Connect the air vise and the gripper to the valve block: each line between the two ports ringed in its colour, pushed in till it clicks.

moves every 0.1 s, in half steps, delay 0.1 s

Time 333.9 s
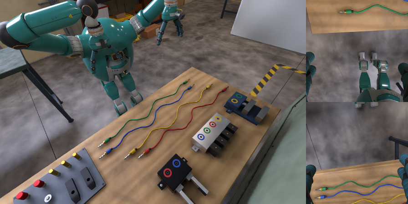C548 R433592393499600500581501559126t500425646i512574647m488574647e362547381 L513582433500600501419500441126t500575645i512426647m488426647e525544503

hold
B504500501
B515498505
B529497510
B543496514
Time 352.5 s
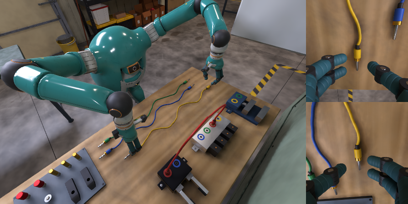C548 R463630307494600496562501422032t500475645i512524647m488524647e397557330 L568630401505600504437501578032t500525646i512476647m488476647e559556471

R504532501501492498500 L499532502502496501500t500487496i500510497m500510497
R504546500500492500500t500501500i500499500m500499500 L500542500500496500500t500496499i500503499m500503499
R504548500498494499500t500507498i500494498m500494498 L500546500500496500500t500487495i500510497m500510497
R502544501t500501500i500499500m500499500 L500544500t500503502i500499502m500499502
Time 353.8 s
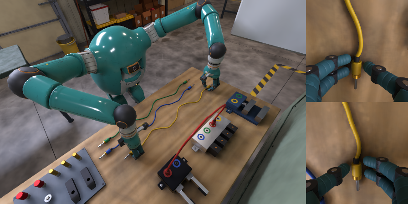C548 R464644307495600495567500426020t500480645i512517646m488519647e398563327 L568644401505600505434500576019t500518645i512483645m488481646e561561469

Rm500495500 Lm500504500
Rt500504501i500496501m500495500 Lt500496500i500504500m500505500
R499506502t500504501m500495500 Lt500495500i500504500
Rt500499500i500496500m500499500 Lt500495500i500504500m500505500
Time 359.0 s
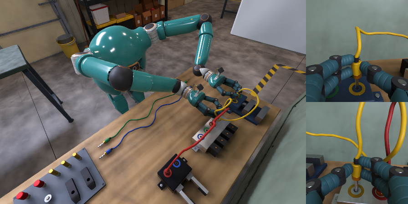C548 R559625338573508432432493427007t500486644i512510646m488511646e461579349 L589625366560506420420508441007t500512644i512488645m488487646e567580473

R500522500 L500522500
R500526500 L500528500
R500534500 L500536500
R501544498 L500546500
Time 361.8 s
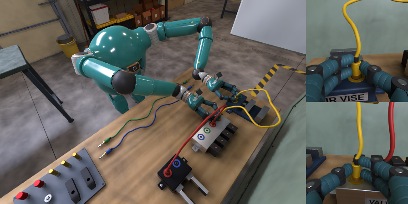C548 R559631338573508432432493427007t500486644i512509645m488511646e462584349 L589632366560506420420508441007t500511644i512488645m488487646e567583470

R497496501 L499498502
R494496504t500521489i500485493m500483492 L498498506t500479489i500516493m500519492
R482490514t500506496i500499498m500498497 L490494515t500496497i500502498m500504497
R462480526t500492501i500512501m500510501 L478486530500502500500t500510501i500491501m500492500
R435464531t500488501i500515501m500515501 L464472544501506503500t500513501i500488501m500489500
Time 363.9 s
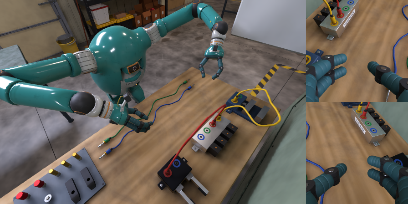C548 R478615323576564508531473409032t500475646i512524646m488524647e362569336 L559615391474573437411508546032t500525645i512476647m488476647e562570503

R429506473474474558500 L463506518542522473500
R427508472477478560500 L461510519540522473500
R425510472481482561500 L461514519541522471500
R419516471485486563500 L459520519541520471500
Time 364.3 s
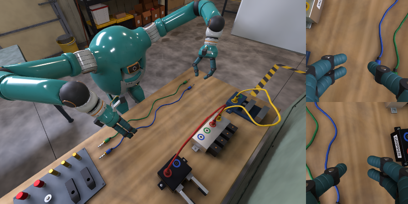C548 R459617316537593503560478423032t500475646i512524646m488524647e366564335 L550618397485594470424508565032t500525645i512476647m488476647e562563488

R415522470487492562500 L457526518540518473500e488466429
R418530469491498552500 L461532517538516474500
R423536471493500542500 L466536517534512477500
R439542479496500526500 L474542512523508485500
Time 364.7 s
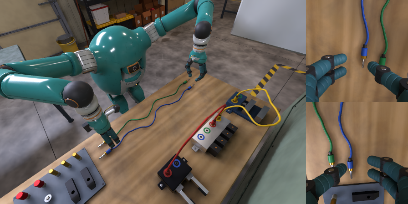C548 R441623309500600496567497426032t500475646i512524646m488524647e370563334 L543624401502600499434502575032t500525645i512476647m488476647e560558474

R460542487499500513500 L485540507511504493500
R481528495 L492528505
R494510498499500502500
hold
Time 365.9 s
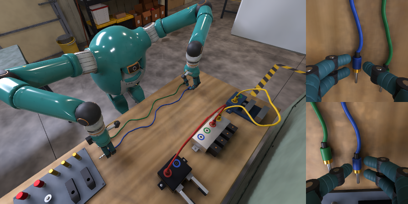C548 R436641308494600495567500426013t500486643i512517645m488516645e370567332 L541641402505600505434500575014t500515643i512484645m488483645e561563468

R500520500t500493502 L500518500t500506503i500496502m500497502
Lt500504501
L500504500
Lt500505501i500495501
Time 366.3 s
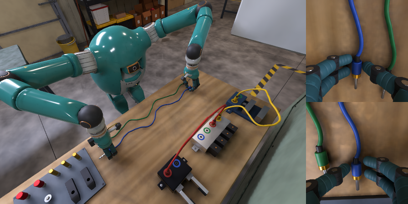C548 R437644308495600495567499426020t500481645i512518646m488519646e371567332 L541644402505600504434500575018t500518645i512484646m488482647e562564467

Rt500498501i500503502 Li500494502m500499500
Rt500502501i500499502m500497501 Lt500499501i500501501m500504500
Rt500504500i500497501m500496500 Lt500497501i500502501m500505500
Ri500496501 Li500503501m500505500
Rt500505500i500495500m500495500 Lt500496501i500504501m500505500
Rt500505500m500495500 Lt500495500i500504500m500505500
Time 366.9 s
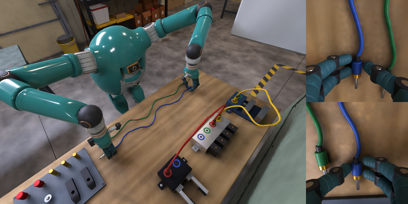C548 R437644308495600494567499426016t500483645i512516646m488516646e371567332 L541644402505600504434500575016t500518645i512485646m488485647e562564467

Rt500502500i500495500 Lt500495500i500505500m500506500
R497506501i500499500m500499500 Lt500499500i500505500m500500499
Rt500512495i500491497m500490496 Lt500493497i500504498m500506497
Rt500523488i500483493m500482492 Lt500481491i500512494m500515493
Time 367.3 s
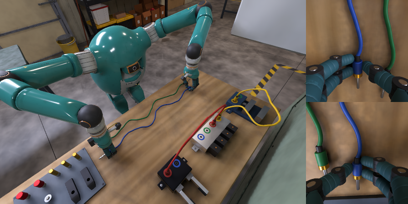C548 R437644308495600494567499426012t500485646i512514647m488514647e371567332 L541643402505600504434500575011t500516646i512488647m488487648e561564467

Rt500530482i500477489m500476488 Lt500471484i500520490m500523490
R497502501 L500502500t500469482i500522489m500525488
R500484500502502501500m500476488 L501482498i500522489m500524488
R504462500501504496500 L499458491497500503500t500471483
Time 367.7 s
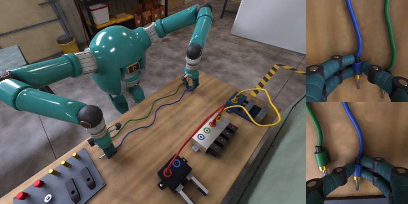C548 R437644308495600495567499426007t500488644i512512646m488513646e371567332 L541644402505600505434500575007t500513645i512489646m488488647e562564467

R509450499502512484500t500523488i500482492m500480491 L500440483485504516500
R509454499504524472500t500519490i500485493m500483492 L498438476473506531500
R514456497506532462500 L499444468462504539500
R519458496508536456500t500520490 L498448459453502544500e512524564
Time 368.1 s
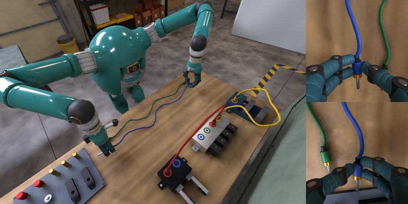C548 R438635308506600496559494420008t500488644i512513646m488513646e366568334 L541633399493600495436500577007t500513645i512489646m488488647e562563473

R523462496511538453500 L500454455451496545500e510526559
R526464495513540454500 L498460454451488545500e509532555
R530464494517538455500 L496466454451480544500e508534548
R535464492520536454500 L496470454452474542500e505532543
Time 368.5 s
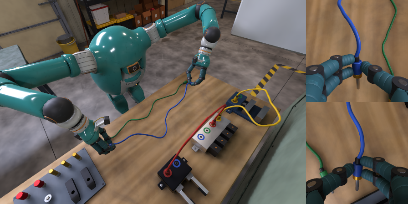C548 R444627307537593498530485406008t500488644i512513646m488513646e355572340 L539623388464584460433506574007t500513645i512489646m488488647e564569486

R545462489520532454500 L494474453454470542500
R557460490521528455500 L493476450457464541500
R571460486517518455500 L492478443460460538500
R583460484509508454500 L491476434462458537500
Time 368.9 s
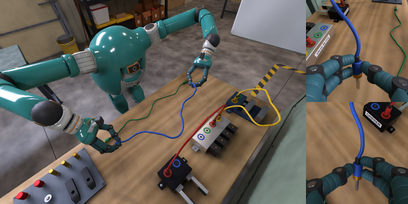C548 R454618305565576498503495400008t500488644i512513646m488513646e351574342 L538616377456553428416505555007t500513645i512489646m488488647e565576493

R585468485501510451500t500521489i500483493m500482492 L487476420468456535500
R580476486496516449500t500524487i500481492m500480491 L485474409472454528500
R571486488495524451500t500527484i500479490m500477489 L480474400479454516500e491446394
R564492488494532455500t500528483i500478489 L483480399486454503500
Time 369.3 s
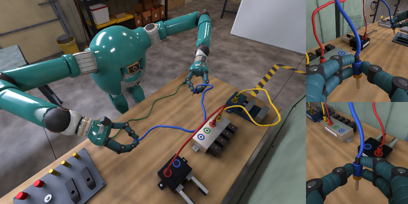C548 R472610302587549493493499400008t500488644i512512646m488513646e356573339 L536610360474524407404492525007t500513645i512489646m488488647e567577485

R555496491494532464500 L490492415494456493500
R547496494493528474500 L493496433497460490500
R543496495491528478500t500524487i500481491m500479491e549482478 L493498444497462490500
R550504493491530479500t500520490i500484493m500483493e565492469 L492502441497458490500
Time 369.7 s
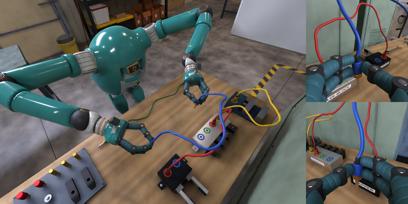C548 R485608299593523472471500404007t500488644i512512646m488513646e363570335 L534608342504517402400494495007t500513645i512489646m488488647e561566461

R565514486489540483500e604494458 L490510430497448486500
R577520482485546488500 L491518422496442483500
R574534481486544497500t500523488i500482492m500481491 L493530427496444483500
R560540482489536500500t500525486i500480491m500478490 L499538440495454485500
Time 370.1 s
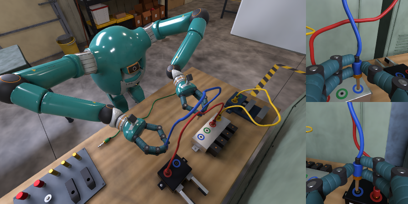C548 R497610296584510446446497416008t500488644i512512646m488513646e384568327 L534610328540513409408503460007t500513645i512489646m488488647e547565434

R542542486493522502500t500528483i500478489m500476488 L502542456497474490500
R524536488t500525486i500480491m500478490 L504538472497488497500
R511518493498502499500t500521489i500483493m500482492 L505520487498496499500
Rt500520490i500485493m500483493
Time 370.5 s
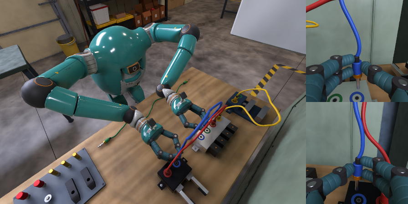C548 R506619292573507432432492427007t500488644i512512646m488513646e404571324 L535618318560507420420508441007t500513645i512489646m488488647e535575418

hold
hold
L498500499
hold
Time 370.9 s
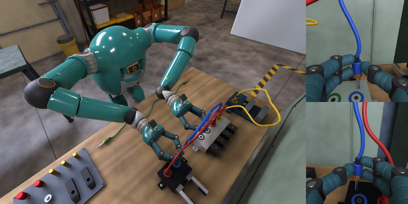C548 R507619292573506432432492427008t500488644i512513646m488513646e405571324 L535619318560507420420508440007t500513645i512489646m488488647e535575417

hold
hold
hold
hold
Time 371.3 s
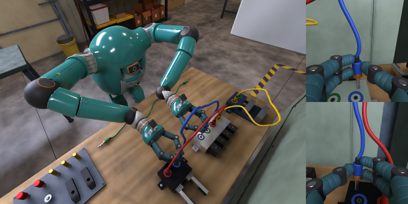C548 R507619292573506432432492427008t500488644i512513646m488513646e405571324 L535619317560507420420508440007t500513645i512489646m488488647e534575417

hold
hold
hold
hold
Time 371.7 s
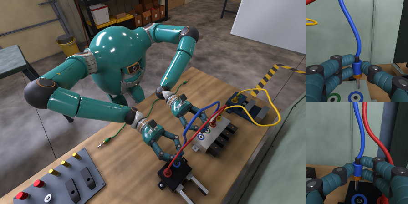C548 R507619292573506432432492427008t500488644i512513646m488513646e405571324 L535619317560507420420508440007t500513645i512489646m488488647e534575417

R496502500501500503500 L502504501
R492506499 L503508503501500498500
R492510499 L504512506
R492516499501500503500 L503516503503500499500
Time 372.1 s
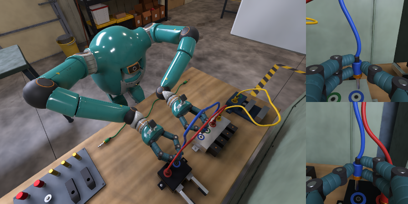C548 R506620292573508432432491427008t500488644i512513646m488513646e404571324 L535619318560507420420508440007t500513645i512489646m488488647e535576417

R496516499 L502520501
R498516499 L500522500
R500516500 L500518500
R500516500 L500514500
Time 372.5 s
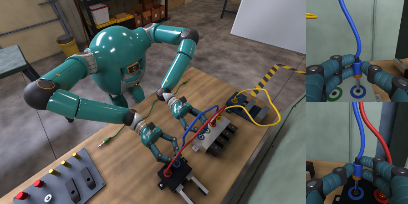C548 R505623291573509432432491427008t500488644i512513646m488513646e404572324 L536623318560508420420510441007t500513645i512489646m488488647e535578417

R502514501 L500514500
R500514500 L499516502
R500522500 L500520500
R500528500 L500526500
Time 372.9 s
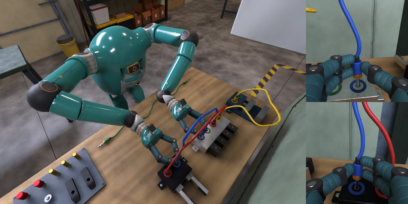C548 R505626291573509432432491427008t500488644i512513646m488513646e406574323 L536627318560508421420509440007t500513645i512489646m488488647e535580416

R499536502t500523488i500482492m500481491 L500536500
R498546499t500525486i500480491m500478490 L500546500502502501500
R501544498t500528483i500478489m500476488 L501546498
R498550499 L500550500
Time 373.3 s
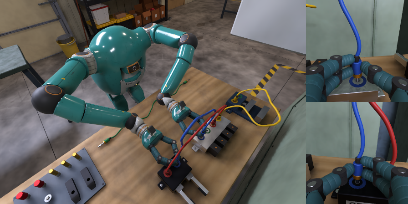C548 R505629292573506432432491427008t500488644i512513646m488513646e408577323 L536629318560505420420509440007t500513644i512489646m488488647e534584415

R499550497 L501550498
R499548497t500527484i500477489
R499518497 L500518500
R498504499e499488502 L500506500
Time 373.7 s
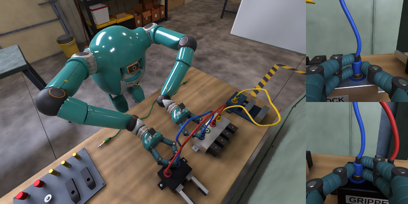C548 R505632292573505431432491427007t500489644i512513646m488513646e409579322 L536632318560504420420509441007t500513644i512489646m488488647e534586415

R498500499e499486502 L500500500
R498496499 L500496500
R498496499
Rt500525486i500480491m500478490 Lt500476487i500518491m500521490
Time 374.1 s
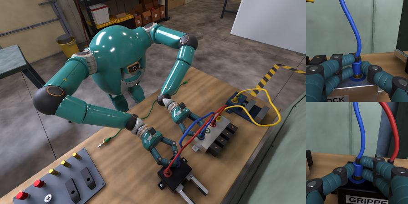C548 R505632292573509432432491427007t500489644i512512646m488513646e408577323 L536632318560507420420510441007t500513644i512489646m488488647e534584415

Rt500527484i500478489m500476488 Lt500480490i500515493m500518492
R500496500
Lt500477488i500518492m500520491
Lt500474486i500520491m500523489
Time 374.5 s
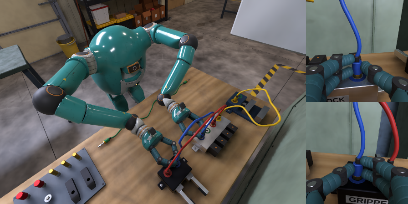C548 R505632292573509432432491427007t500488644i512512646m488513646e408577323 L536632318560507420420510441008t500513645i512489646m488488647e534584415

Lt500471483i500522489m500525487
Rt500526485i500479490m500477489 Lt500473484i500521490m500523488
R497498501t500515492i500488495m500487494 L499498502t500483491i500511494m500513493
R492496505t500498499i500503499m500502498 L495498509t500501498i500496499m500497498
R481490516t500487501i500511501m500510500 L484490524t500511501i500488501m500489500
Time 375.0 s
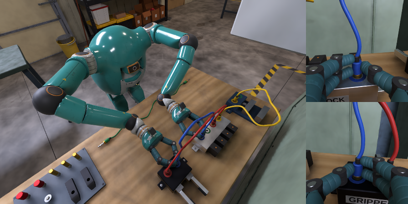C548 R505632292573509432432491427008t500488644i512512646m488513646e408577323 L536632318560507420420510441008t500513644i512489646m488488646e534584415

R465482530t500486501i500513501m500512501 L472478545t500513501i500486501m500487500
R449474538504496501500 L469466565499506502500i500489501m500489501
R440462539509488504500t500495501i500505501m500505501 L479460573500518506500t500505501i500495501m500495501
R432454534519474505500i500501500m500501500 L491458574498538512500i500499500
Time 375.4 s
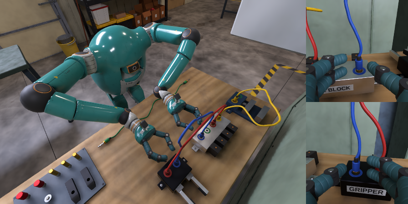C548 R497626298574510433434492425032t500474645i512524647m488524647e401574323 L530626329557507418418508444032t500525645i512476646m488476646e537578418

R427454530525462507500t500501500e324488547 L502464574500556517500
R418460529518454509500e318518564 L507470573504566517500t500499500m500501500
R414468529508452512500 L508476574510566512500
R414476525496452516500 L510478574516564504500
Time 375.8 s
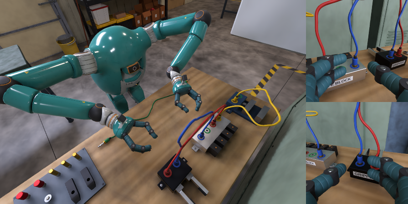C548 R481618305588522458457500410032t500475645i512524647m488524647e367572332 L530618344519513403402498481033t500525646i512476646m488476647e554567443

R421484522489456517500 L510486574521560495500e535482650
R439494515490466522500 L511492566521546489500e516488615
R455498511491474524500 L511496556519534484500e508498586
R465502508491478524500 L509498548515530482500
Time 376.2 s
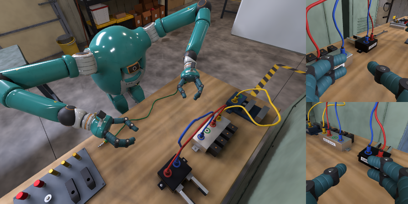C548 R466615310593533482485490402032t500475645i512524647m488524647e346576346 L530615359483526405402502518032t500525646i512476646m488476647e562563473

R465498508491478529500 L510496559517530479500
R461498513490474539500 L513498584519534473500
R456500513488472549500 L515498602524536471500
R456502513488472553500 L518506605535534475500
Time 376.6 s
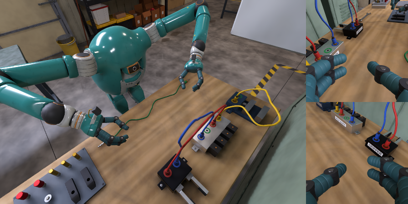C548 R458615313584554495506481402032t500475645i512524647m488524647e343574349 L532615374468542415410515541032t500525646i512476646m488476647e563567491

R459504512490474556500 L511506594545530477500
R460506510490476556500 L507508578553524473500
R462508511488478555500 L505510566558520466500
R461512513487478557500 L504512557559516463500
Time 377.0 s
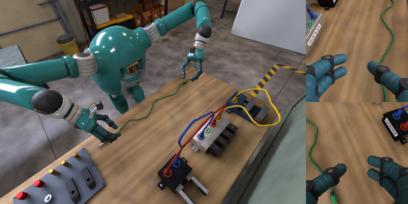C548 R447617316552585502535481408032t500475645i512524647m488524647e349572344 L534617396466577447425512565032t500525646i512476646m488476647e561565501

R460514515489476558500 L502514550558514460500
R459518517490476556500 L501518548557514457500
R459524517488478553500 L500522545552510458500
R462532516490480550500 L501526543546508462500e487460433
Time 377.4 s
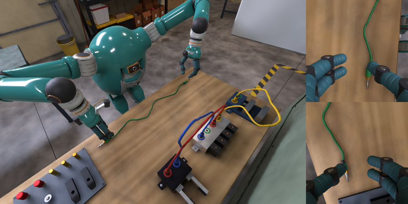C548 R439620319518598500553490416032t500475645i512524647m488524647e356572339 L536621406486597481434505575032t500525646i512476646m488476647e560559492

R467536513494486538500 L500532540537506469500
R475542510496492522500 L501540532522502481500
R483538506498496510500 L502538524510500491500
R492520503 L499520513
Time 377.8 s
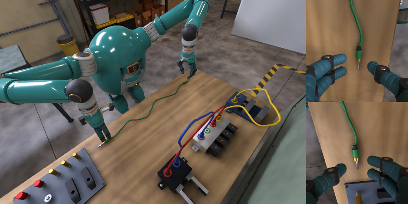C548 R432629321495600496562500422032t500475645i512524647m488524647e362572335 L536628415505600504436500577032t500525646i512476646m488476647e558554481

hold
hold
hold
R502514501500496500500m500499500 L503516499502498501500t500496500i500504500m500505500
R502532501500492500500t500508498i500494499m500494499 L503532499502496501500
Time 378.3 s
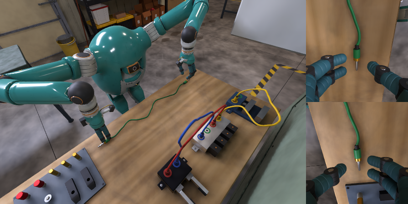C548 R431630321494600496562500422032t500475645i512524647m488524647e361573335 L536630416505600504437500577032t500525646i512476646m488476647e559555481

R502546501500492500500t500503500i500497500m500497500 L502544501500496500500t500499500i500500501m500501500
R502548501500494500500t500508498i500494498m500494498 L500548500500496500500t500492498i500505499m500506498
R502544501t500517493i500486495m500486495 L500544500t500499500i500502500m500501500
R500536500t500503499i500497499m500497499 L500536500t500494499i500505499m500505499e502508488
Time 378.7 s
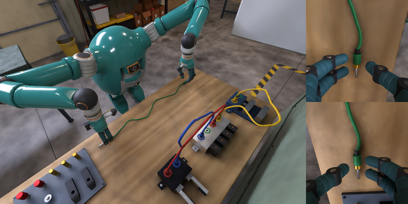C548 R432638321494600496566500425023t500479645i512520646m488520646e362574334 L537638416505600505434500575025t500521645i512478647m488480647e560558479

R500526500t500509497i500492498m500492498e502498501 L500526500t500502501i500500501m500499501e501502492
R500518500t500490504i500507503m500507503 L500518500
R500510500t500490504i500506503m500507503 L499510502i500499500
Rt500488505i500508503m500508503
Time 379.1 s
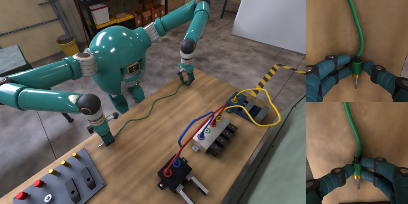C548 R432644321495600495566500425013t500485643i512515645m488515645e362574334 L537644415505600504434500575020t500519645i512482646m488482647e561559477

Rt500494502i500505502 Li500499501m500499500
Rt500495502i500506502m500502500 Lt500503501i500499501
Rt500501501i500500502m500496500 Lt500497501i500502501m500505500
Rt500503501i500498502m500495500 Lt500496501i500504501
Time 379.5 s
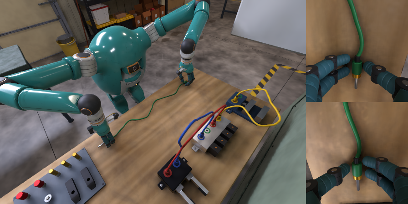C548 R432644321495600495567500425021t500481645i512517645m488520647e362574334 L537644416505600504434500575020t500519645i512481646m488481647e561559477

Rt500504500i500498501 Lm500506500
Rt500505500i500496501m500495500 Lt500494500i500505500m500506500
Rt500505500i500496500m500495500 Lt500494500i500505500m500506500
Rt500505500m500495500 Lt500499500i500505500m500501500
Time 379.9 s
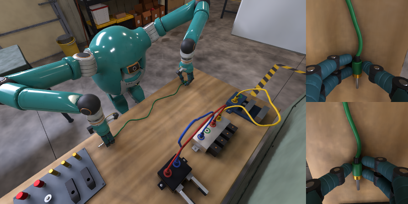C548 R432644321495600495566499425014t500484646i512515646m488515647e362574334 L536643416505600505434500575013t500516646i512485647m488486647e561559477

Rt500499500i500495501m500500499 Li500505500m500500499
Rt500511495i500492497m500491496 Lt500492497i500504498m500507497
Rt500522489i500484493m500482492 Lt500479491i500512495m500517494
Rt500531482i500478489m500476489 Lt500469483i500519490m500524489
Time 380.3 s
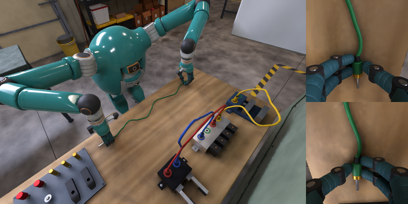C548 R432644321495600495566499425010t500486645i512513646m488513646e362574334 L536644416505600505434500575010t500515646i512488646m488487647e561559477

R499502502m500477489 L503504499t500468481i500522489m500526487
R504484501m500476489 L503488499
R512460502501498498500 L508466497497500501500i500522489
R523442502502494484500t500523487i500483492m500480491 L515446493490498509500
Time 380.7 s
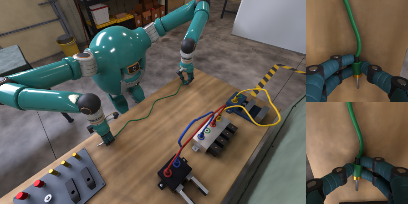C548 R433642321495600496567500425007t500488644i512512646m488513646e363574334 L537642415505600505434499575007t500512645i512488646m488488647e561559477

R533438504506490468500t500520490i500485494m500483493 L523436490480496518500
R544442504511488453500 L534434485474494524500
R552450503515488444500 L539438481466492528500
R557456502516494440500t500522489i500484493m500482492 L545446477461490530500e497522576
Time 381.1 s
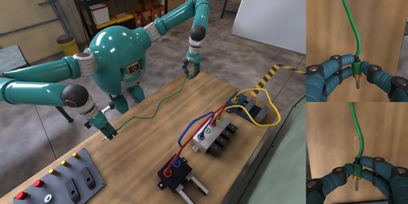C548 R441629322521598502570486430008t500488645i512512646m488513646e358573337 L542629412491599489431502573007t500512645i512488646m488488647e561560489

R561460504521502439500t500524486i500481491m500479490 L547452477459488529500e493520568
R562466504525510441500t500527484i500479490m500477489 L547460477456484526500
R564472505529516445500t500528483i500478489m500476488 L548466475457480524500
R569472505534522451500 L546470475455478522500
